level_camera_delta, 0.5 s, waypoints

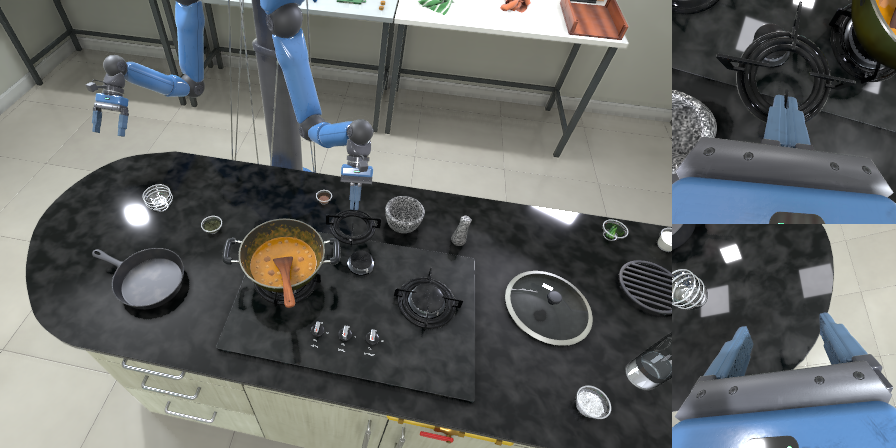R -784 971 1223, -15 70 -70, -98 0 20, 85. L 71 995 903, -6 80 -59, -100 -1 9, 3. Base. Camera 1959, 1 77 64, 100 -1 0

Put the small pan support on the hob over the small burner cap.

R500500500 L532526411505512498497 B500500500
